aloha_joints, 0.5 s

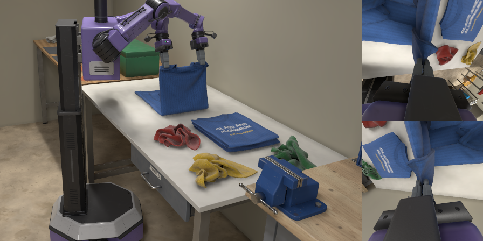R joints 131 -14 39 65 -11 -96 -119, 552 -9 1052, 10 -34 -93, -28 89 -36, 7. L joints 108 24 88 120 -58 -80 137, 355 -69 1052, 11 -34 -93, 28 -89 36, 7. Torso joints 755. Base. Camera 31 -2005 1546, 20 91 -37, 98 -19 5
[1.891, 0.416, 1.541, 2.086, -1.019, -1.397, 2.393, 0.08, 2.293, -0.245, 0.685, 1.131, -0.199, -1.681, -2.071, 0.08, 0.755, 0.000, 0.000, 0.000]

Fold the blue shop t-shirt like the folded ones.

[1.900, 0.453, 1.539, 2.118, -0.996, -1.411, 2.389, 0.08, 2.277, -0.252, 0.718, 1.108, -0.201, -1.704, -2.044, 0.04, 0.755, 0.000, 0.000, 0.000]
